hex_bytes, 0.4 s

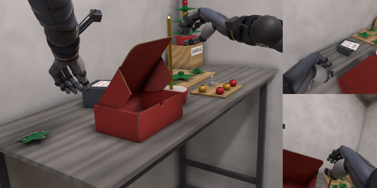R 116 98 897, -69 53 49, -25 -82 52, 24, tips 15 27 124, 21 66 125, 4 66 126, -12 67 122, -27 69 110. L -171 210 846, 32 89 32, 66 3 -75, 3, tips 14 -38 124, 21 -56 125, 4 -56 125, -12 -57 121, -27 -59 110. Base. Camera 1148, -2 28 96, 100 6 0

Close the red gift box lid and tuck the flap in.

AA07E282476174B5F7C038008008008008008008008008008008008008008008009EC6DFB007797DC86AF5E800800800800800800800800800800800800800800800800800800
